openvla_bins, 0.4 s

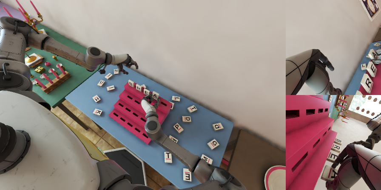R 71 14 793, 55 -52 66, -82 -51 27, 22, tips 14 23 134, 16 74 136, 7 48 68, -11 46 61. L -70 -154 795, 42 41 81, -86 47 20, 35, tips 13 -15 134, 16 -86 136, 7 -47 80, -11 -43 71. Base. Camera 852, -2 -55 -83

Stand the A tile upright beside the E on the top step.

129 132 133 128 128 129 20 128 128 128 128 128 128 128 128 128 128 128 128 128 128 128 128 128 128 87 128 128 128 128 128 128 128 128 128 128 128 128 128 128 128
